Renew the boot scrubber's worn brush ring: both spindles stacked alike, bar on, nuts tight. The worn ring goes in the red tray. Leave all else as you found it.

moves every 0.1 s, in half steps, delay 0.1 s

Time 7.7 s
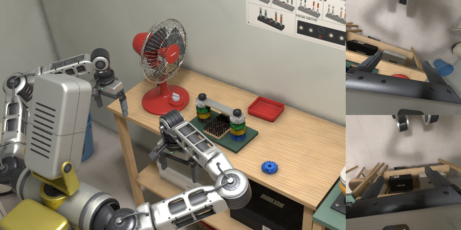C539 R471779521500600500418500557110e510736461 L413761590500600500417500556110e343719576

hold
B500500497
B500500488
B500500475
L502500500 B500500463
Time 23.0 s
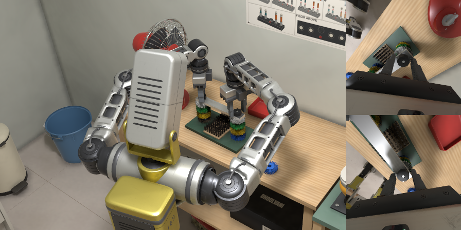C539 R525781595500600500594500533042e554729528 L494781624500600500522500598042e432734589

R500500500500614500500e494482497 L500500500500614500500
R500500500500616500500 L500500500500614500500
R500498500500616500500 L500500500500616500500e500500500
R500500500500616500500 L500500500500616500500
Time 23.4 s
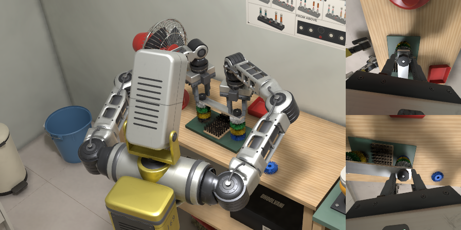C539 R525781594500600500587500450042e553726528 L494781624500600500588500548042e432736589

R500500500500616498500 L500500500500616500500
R498502500500608500500 L500502500500608500500
R500500500500568500500 L500500500500568500500
R500500498500524500460 L500500500500526500460
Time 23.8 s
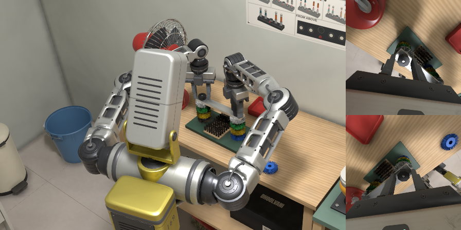C539 R525781595500600500526500403042e552723528 L494781624500600500596500471042e432737590

R500500500500504500460 L500500500500504500460
R502500500500500500471 L500500500500500500460
L500500500500500500490
L500500500500500500490e500492498
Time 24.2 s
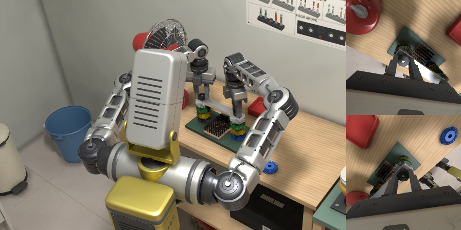C539 R525781595500600500521500402029e552723527 L494781624500600500594500466029e432737590

L500500500500498500490
hold
L500500500500500500500
hold
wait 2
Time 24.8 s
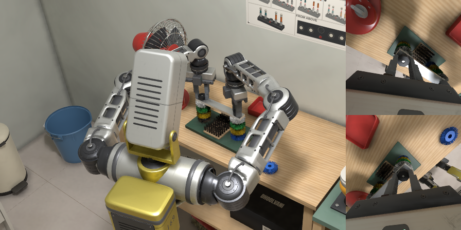C539 R525781595500600500521500402029e552723527 L494781624500600500594500466029e432736589

R502500500500452500500 L500500500500452500500
R502500500500404500500 L500500500500404500500
R502500500500386500500 L500500500500386500500e500494500
R500500500500384500500 L500500500500386500500
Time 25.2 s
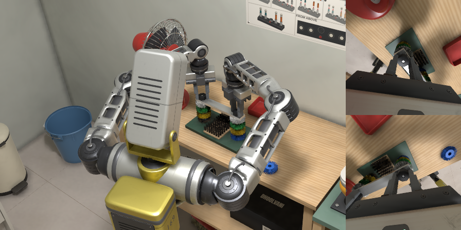C539 R525781594500600500561500421029e552725528 L494781624500600500599500510029e432736589

R500500500500384500500 L500500500500384500500
R500500500500384500500 L500500500500384502500
R500500500500384500500 L500500500500384502500e502490496
R500500500500384500500 L500500500500384502500
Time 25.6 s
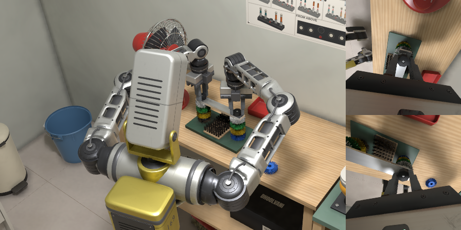C539 R525781594500600500600500494029e554728528 L495781624501600500558500582029e432735589

R500500500500384500500e500504502 L498500500500384502500
R500500500500384500500 L498500500500384502500
R500500500500384500500 L498500500500384502500
R500500500500384500500 L498500500500384502500e506492497
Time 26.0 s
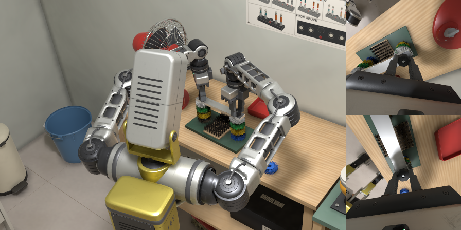C539 R525781594500600500570500572029e554730528 L495781624500600501476500597029e432734589

R498500500500384500500 L498500500500384502500
R498500500500382500500 L498500500498384502500
R498500500500382500500 L498500500498384500500e504492498
R498500500500384500500 L500500500500384500500
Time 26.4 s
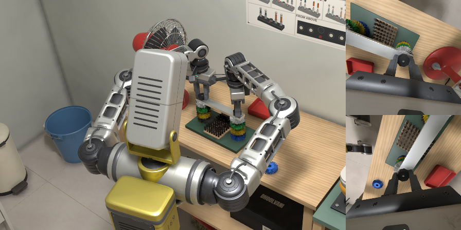C539 R525781595500600500502500600029e555732529 L494781624500600501416500555029e432733589

R498500500500384500500 L500500500500384500500
R498500500500384500500 L500500500500384500500e502490496
R498500498500384500500 L500500500500384500500
R498500498500384500500 L500500500500384500500
